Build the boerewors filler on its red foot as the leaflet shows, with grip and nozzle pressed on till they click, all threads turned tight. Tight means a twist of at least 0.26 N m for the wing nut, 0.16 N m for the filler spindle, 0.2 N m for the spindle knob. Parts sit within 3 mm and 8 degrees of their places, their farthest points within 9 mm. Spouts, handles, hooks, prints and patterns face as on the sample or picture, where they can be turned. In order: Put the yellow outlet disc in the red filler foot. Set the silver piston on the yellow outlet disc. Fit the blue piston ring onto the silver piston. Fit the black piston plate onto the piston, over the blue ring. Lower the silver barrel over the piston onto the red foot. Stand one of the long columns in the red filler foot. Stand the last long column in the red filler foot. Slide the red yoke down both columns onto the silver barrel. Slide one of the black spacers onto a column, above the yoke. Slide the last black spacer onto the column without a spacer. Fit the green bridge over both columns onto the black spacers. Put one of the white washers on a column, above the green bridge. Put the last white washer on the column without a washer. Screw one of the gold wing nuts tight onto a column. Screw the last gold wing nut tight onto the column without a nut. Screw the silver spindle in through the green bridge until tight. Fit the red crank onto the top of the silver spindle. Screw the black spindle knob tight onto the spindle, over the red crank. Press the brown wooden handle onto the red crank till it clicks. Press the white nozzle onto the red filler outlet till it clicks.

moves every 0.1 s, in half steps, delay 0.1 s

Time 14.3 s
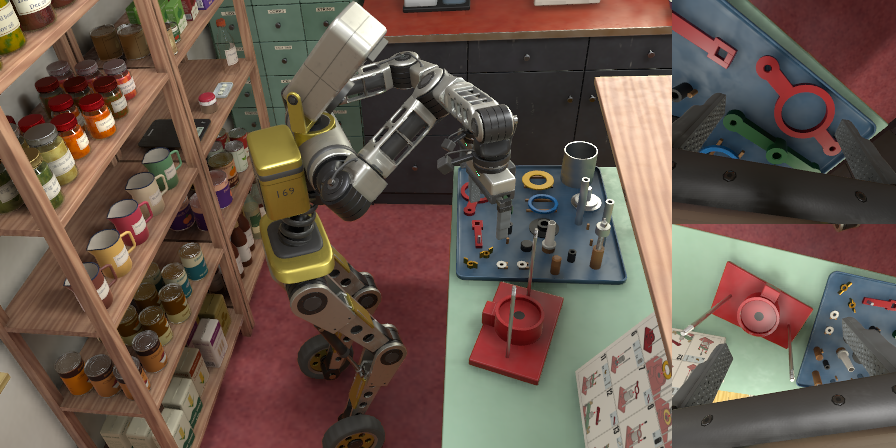C541 R551719495500600500472500596110e534685562 L560769591500600500472500596110e522718652

hold
R500496500 L500496500
R500482500e500482500 L500482500e500482500
R500466500e500464500 L500466500e500464500
R499454498e500456500 L500454500e500456500
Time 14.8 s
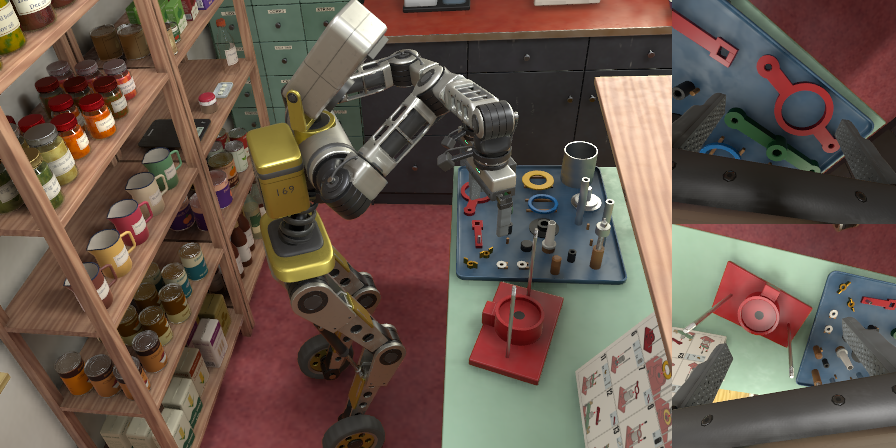C541 R551716495500600500472500596110e534684562 L560766591500600500472500596110e522716652

R500448500e499454498 L500448500e500454500
R500450500e499454498 L500450500e500454500
R500458500e500458500 L500458500e500456500
R500462500e500460500 L500462500e500460500
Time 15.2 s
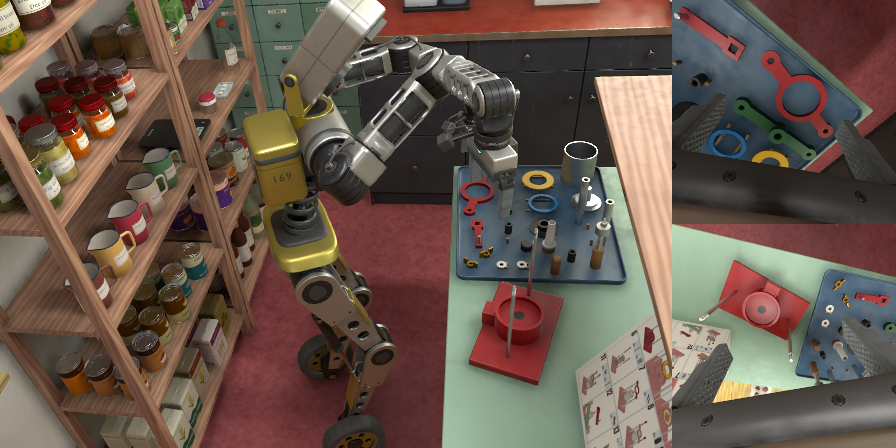C541 R551705495500600500472500596110e534673561 L560755591500600500472500596110e522706652

R500460500e500460500 L500460500e500460500
R500466500e501462502 L500466500e500464500
R500480500e502472504 L500480500e500474500
hold
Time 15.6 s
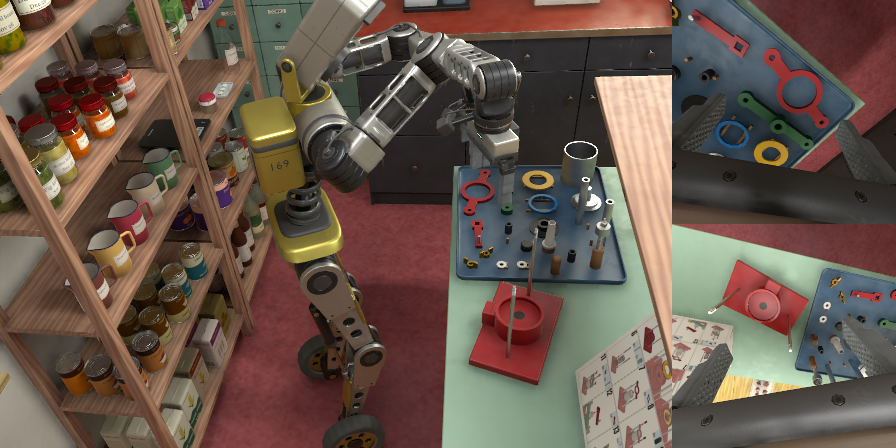C541 R550697495500600500472500596110e534664561 L560747591500600500472500596110e522697652

hold
hold
hold
hold
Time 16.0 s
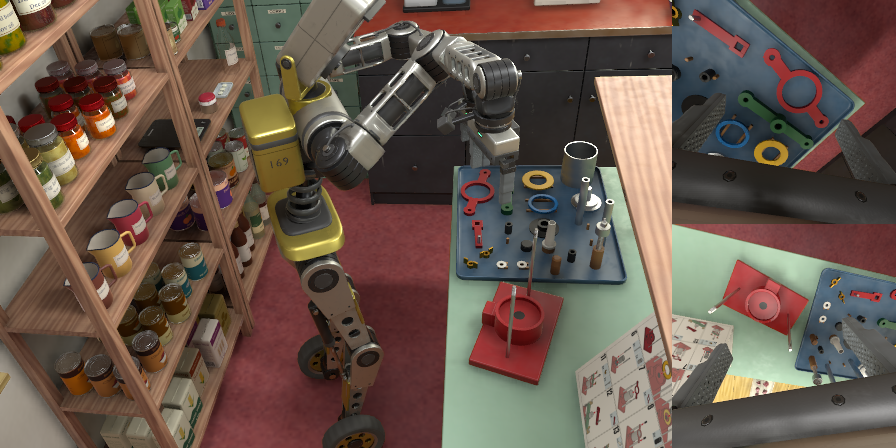C541 R551697495500600500472500596110e534663562 L560747591500600500472500596110e522696652

B500500499
B500500494
B500500488
B500500482
B500500475
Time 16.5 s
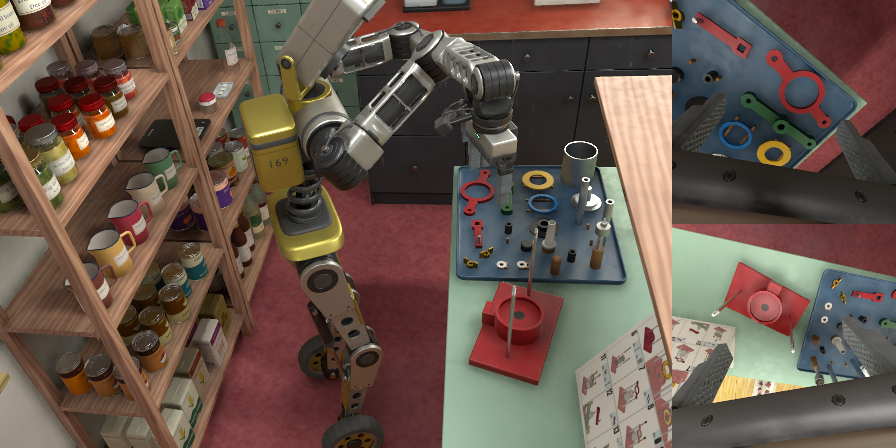C541 R549697493500600500474500597110e534663560 L560747589500600500474500597110e523696651

R499500498 L499500498 B500500469
B500500464
B500500458
B500500452
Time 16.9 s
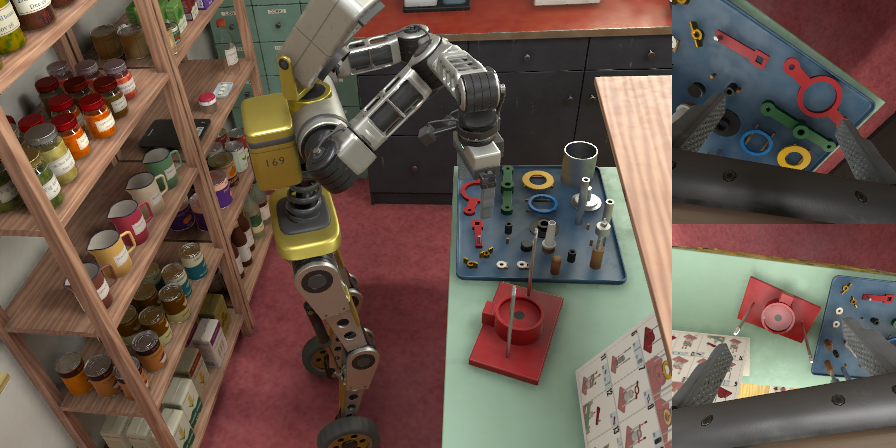C541 R541697484500600500483500599110e532663553 L560747579500600500483500599110e529696644

B500500447
R497500499 B500500443
B500500439
B500500434
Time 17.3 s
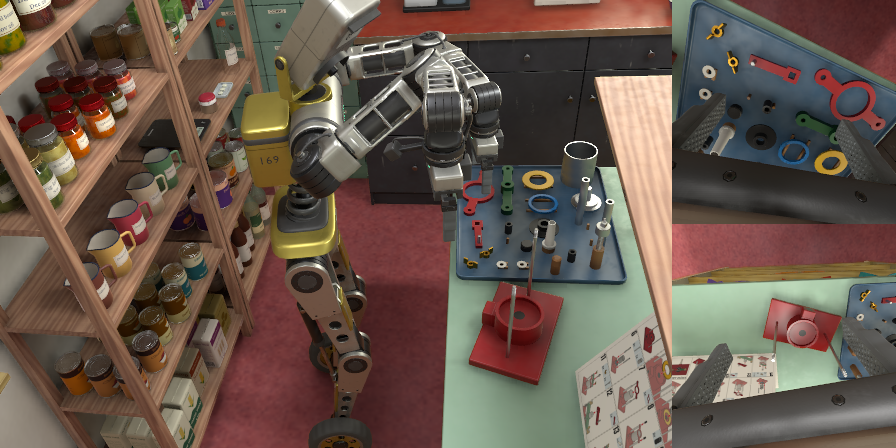C541 R524697471500600500499500600110e526663540 L559747562500600500499500600110e538696631

L499500499 B500500430
B500500427
B500500425
B500500422
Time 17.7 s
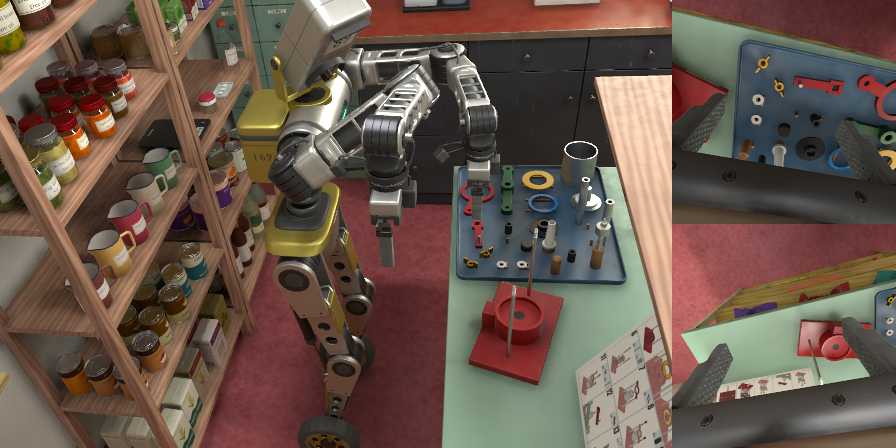C541 R499697459500600500520500598110e516663526 L553747540500600500520500598110e547696611

B500500420
R498500499 B500500418
B500500417
B500500417
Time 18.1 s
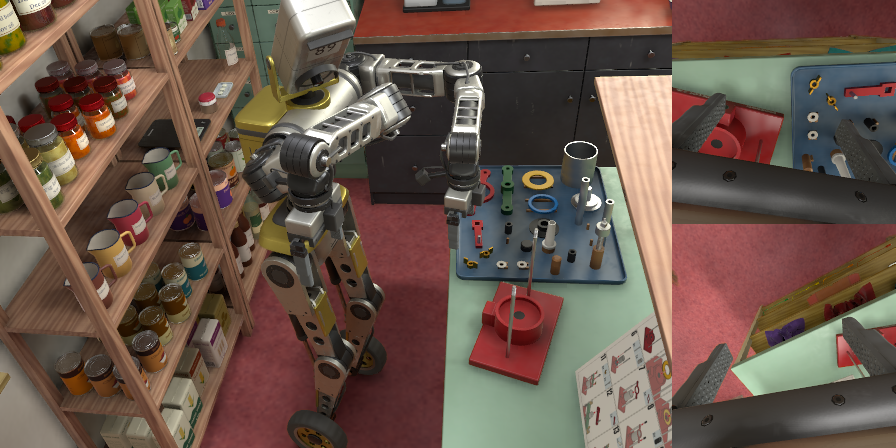C541 R468697451500600500543500590110e501663512 L540747516500600500543500590110e552696587

B500500417
B500500417
B500500417
B500500419
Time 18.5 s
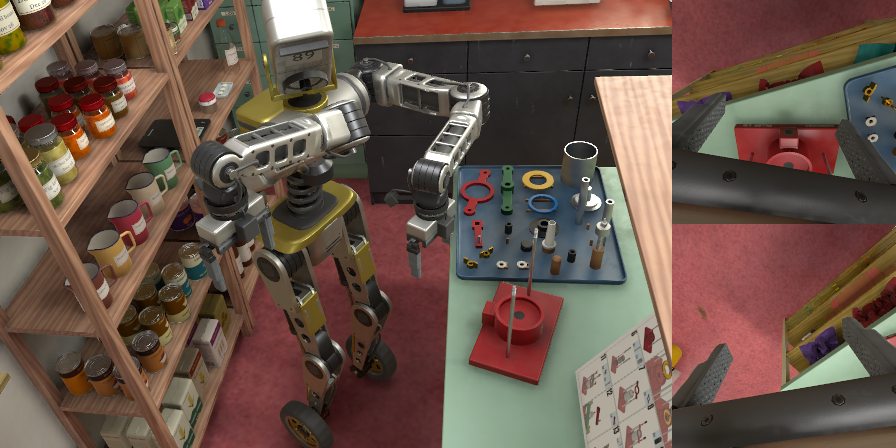C541 R434697451500600500565500576110e482663501 L521747496500600500565500576110e551696562

B500500421
B500500423
B500500426
B500500429
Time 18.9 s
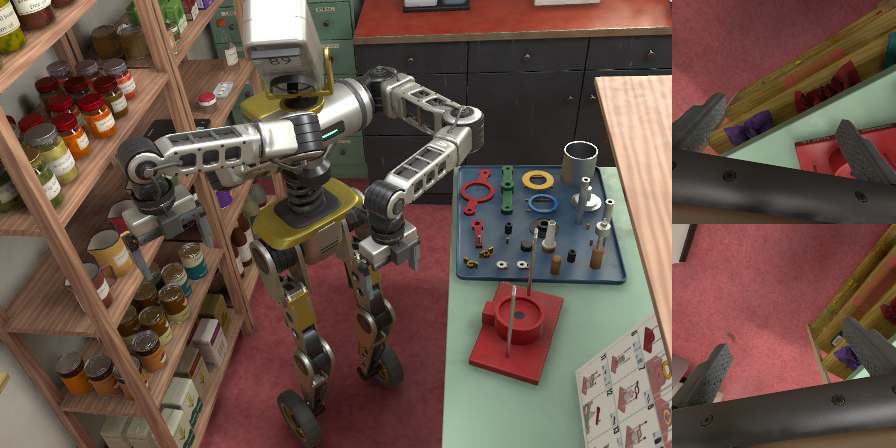C541 R403697460500600500582500558110e462663497 L498747482500600500582500558110e543696538

B500500433
R502500500 B500500437
B500500441
B500500445
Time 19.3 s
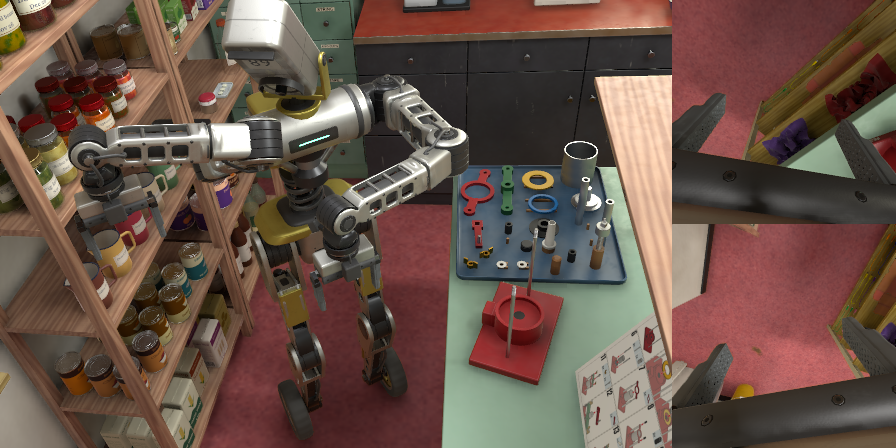C541 R379697472500600500592500539110e444663496 L476747475500600500592500539110e533696520

B500500450
B500500455
L502500499 B500500461
B500500467
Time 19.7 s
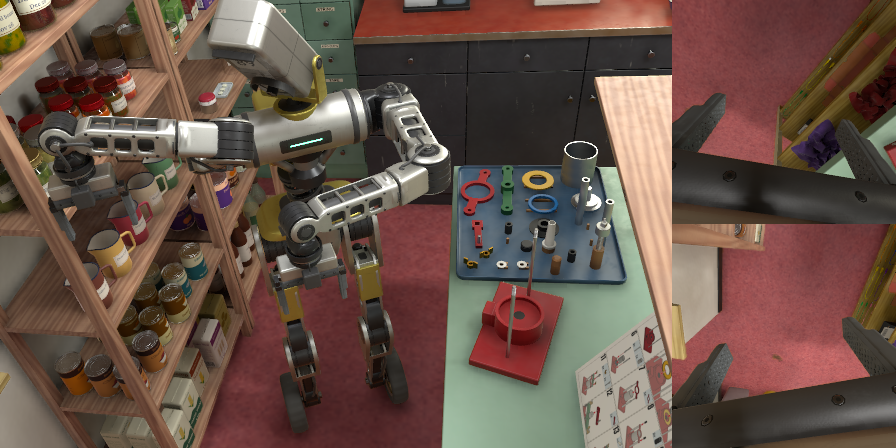C541 R363697485500600500597500524110e431663499 L460747472500600500597500524110e522696508

R502500499 B500500473
B500500479
B500500485
R502500499 L503500501 B500500491
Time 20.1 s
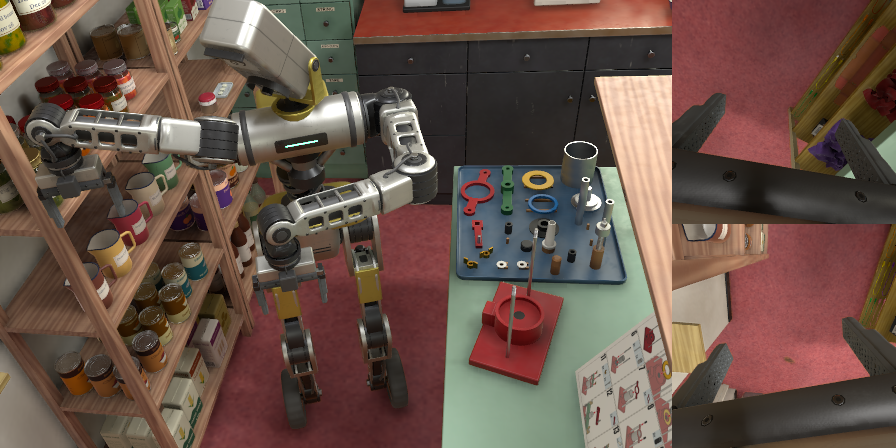C541 R356697493500600500599500516110e424663501 L450747472500600500599500516110e516696502

B502500497
B512500500
L499500498 B527500501
B536500500
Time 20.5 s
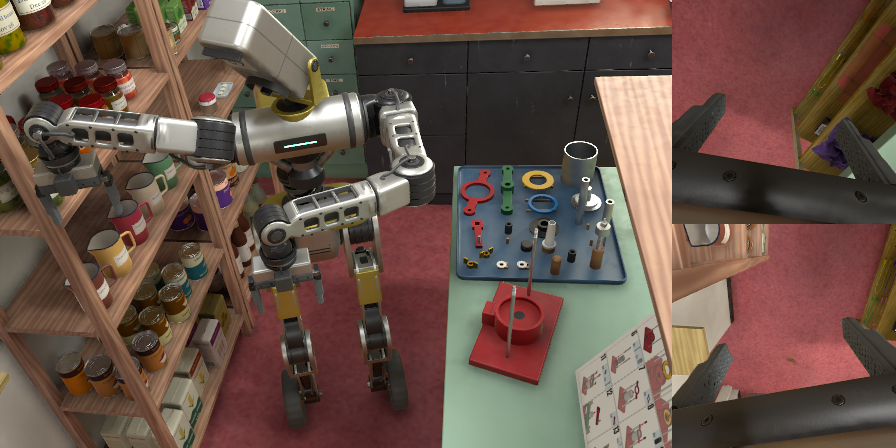C541 R355697494500600500599500514110e424663499 L449747471500600500599500514110e515696500

B533500500
B520500500
B505500504
R498496508 B498500515
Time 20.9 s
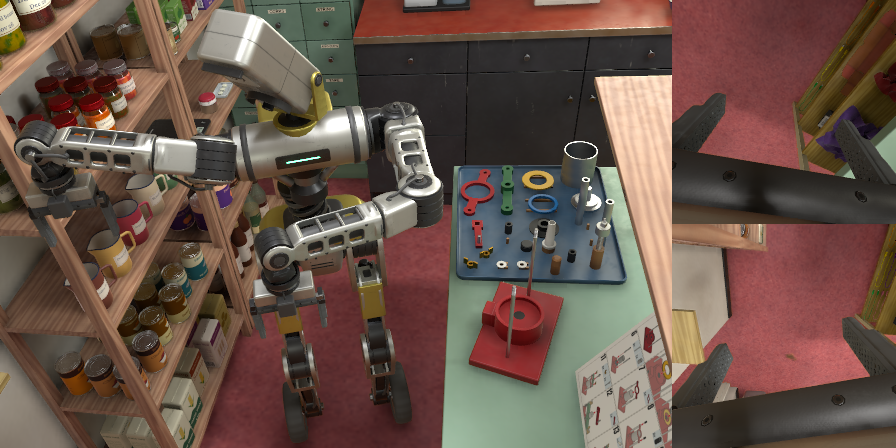C541 R357697478500600500599500514110e426663486 L451748456500600501599500515110e517696487

B498500529
R504500495 L503500498 B499500543
L505502497 B500500555
B500500563
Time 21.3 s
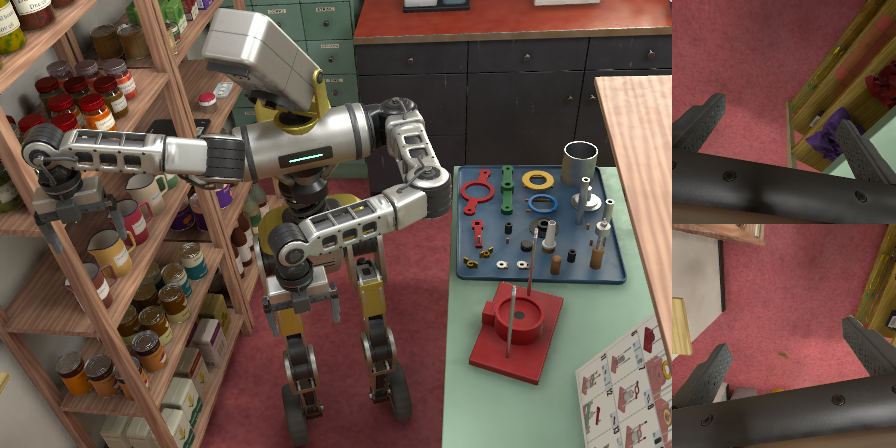C541 R364697472500600500597500522110e432663485 L460747458500600500597500523110e523696492

B500500568
L500500500 B501500571
R502500499 B501500570
B500500566
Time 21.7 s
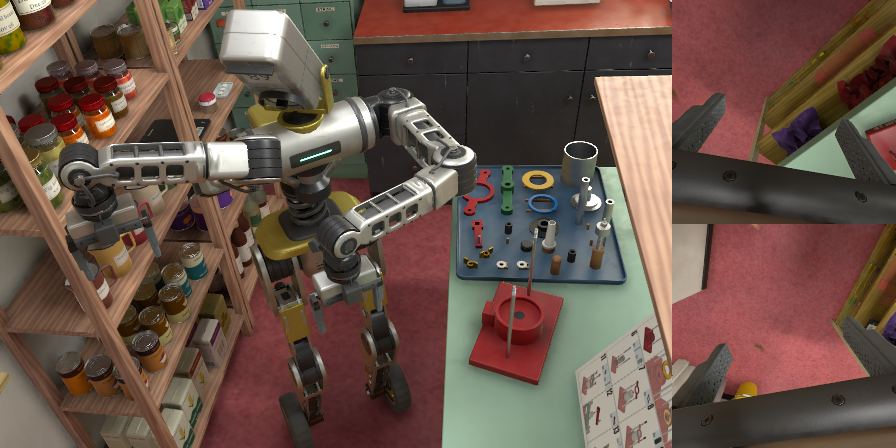C541 R385697456500600500591500542110e449663482 L482747461500600500591500542110e537696508

B500500558
B500500548
R498500498 B500500536
R496500498 B500500522
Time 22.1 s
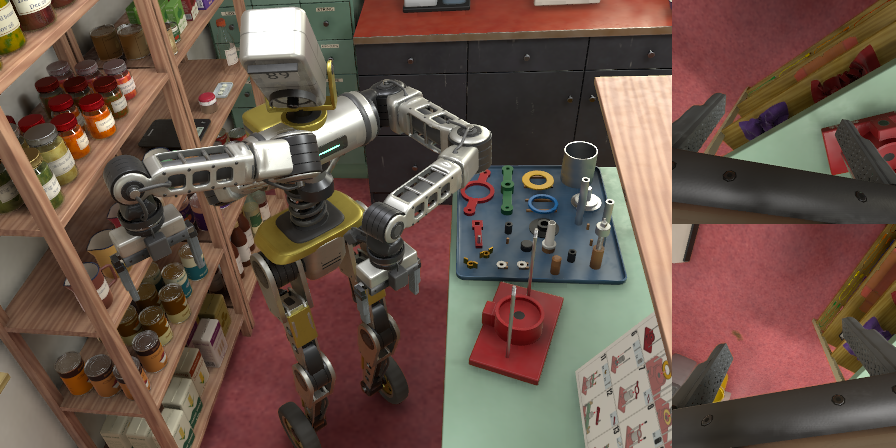C541 R407697445500600500582500558110e465663482 L501747468500600500582500558110e546696524

R496500500 L498500498
L496500498
hold
hold
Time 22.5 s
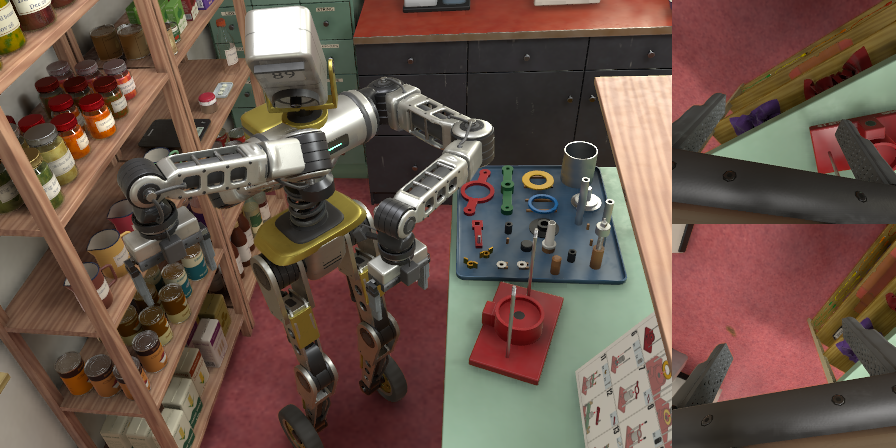C541 R411697443500600500579500561110e468663483 L504747469500600500579500561110e547696527

R500500502
hold
hold
hold
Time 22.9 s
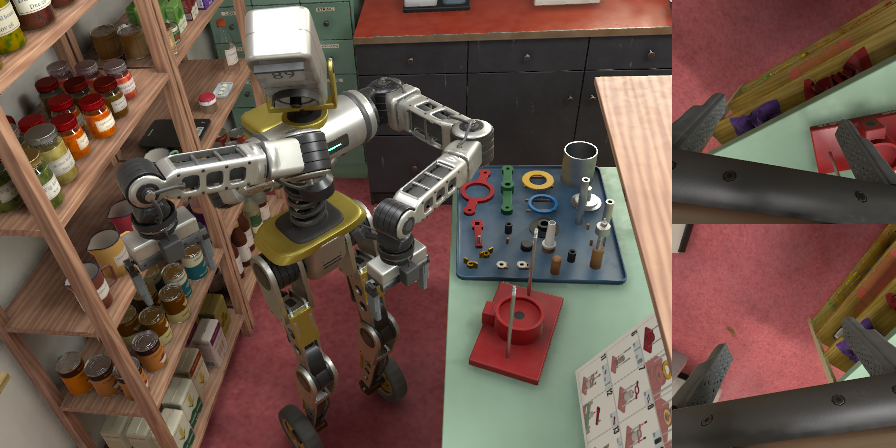C541 R411697443500600500579500561110e468663483 L504747469500600500579500561110e547696527

E503500
E518501
E545503
E577505
E608508
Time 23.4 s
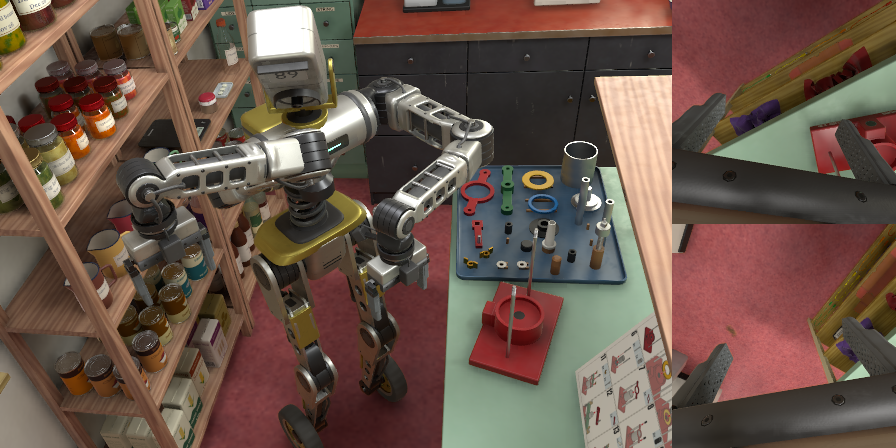C541 R411697443500600500579500561110e468663483 L504747469500600500579500561110e547696527

E632509
E646510
E647510
E637509
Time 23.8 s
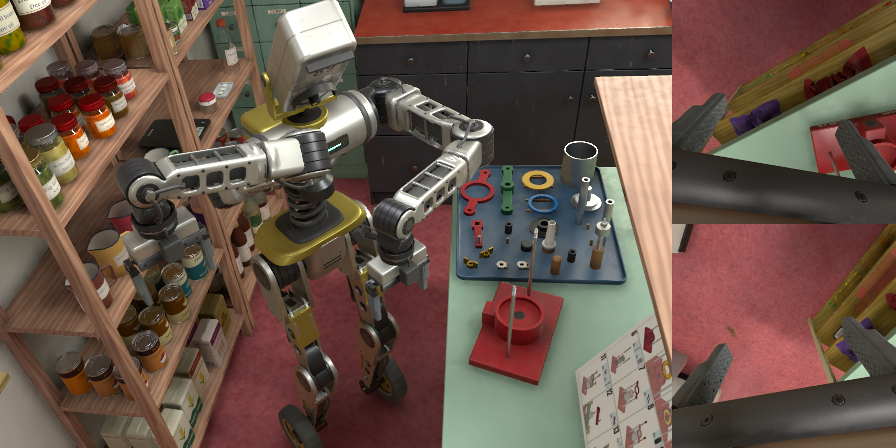C541 R411697443500600500579500561110e468663483 L504747469500600500579500561110e547696527

E616508
E587506
E551504
hold
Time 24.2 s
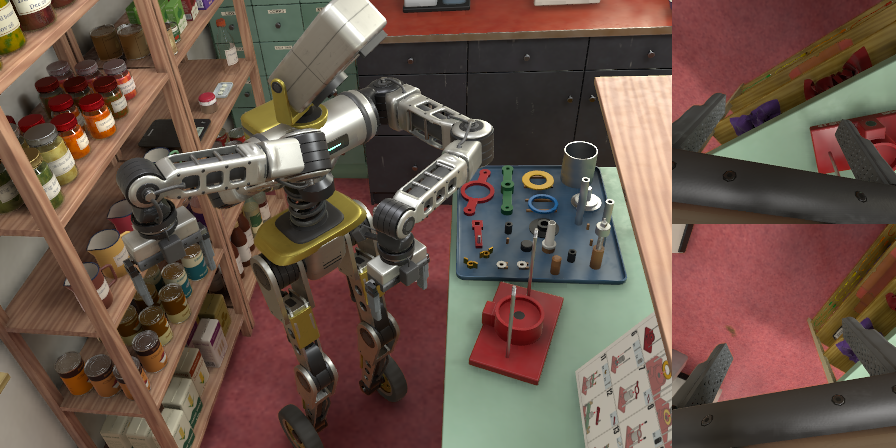C541 R411697443500600500579500561110e468663483 L504747469500600500579500561110e547696527

hold
hold
hold
hold
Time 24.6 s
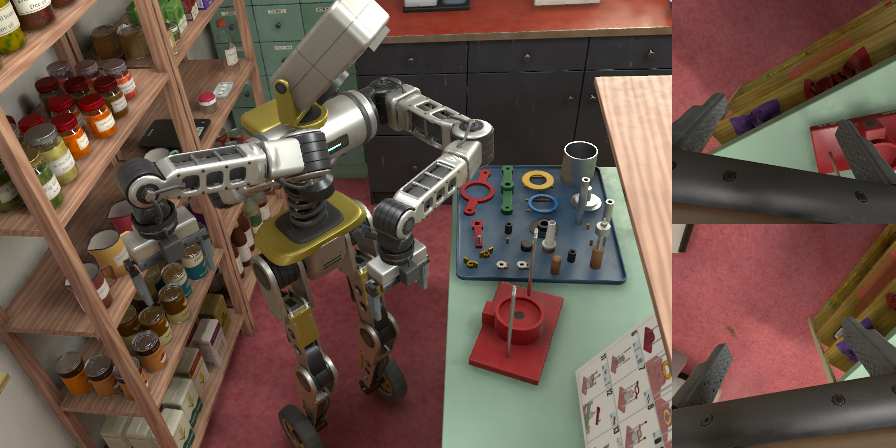C541 R411697443500600500579500561110e468663483 L504747469500600500579500561110e547696527

hold
L511504517500492500497
L526508537500482500490
L543514558500472500500
L556518572500464500493
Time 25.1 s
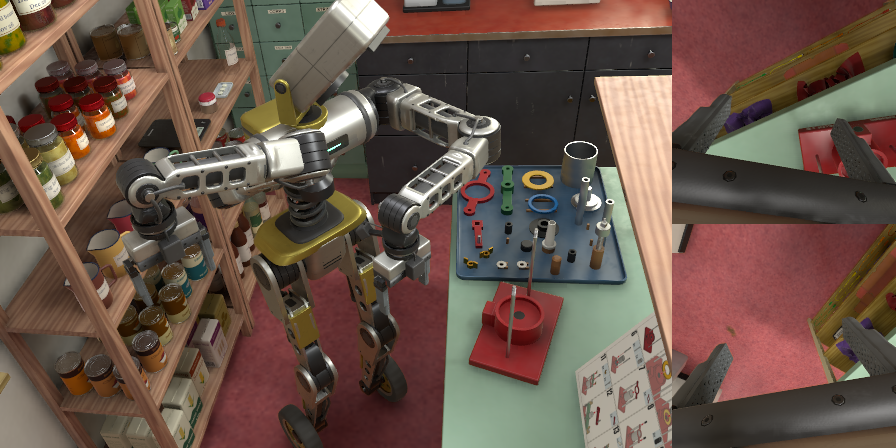C541 R411697443500600500579500561110e467663483 L508748475500600500573500568100e551696530

L562520581500458500500
L561520585501458502493
L562520587503458501500
L564522586502456499492
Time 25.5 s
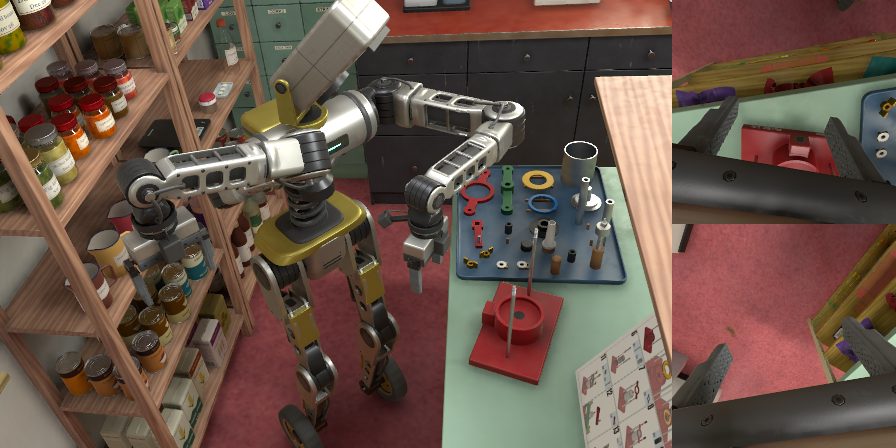C541 R411697443500600500579500561110e467663483 L521753493499600499549501587086e567699546

L563522584502456499500
L563520584502458499493
L563520584500458500500
L563520584500458500493
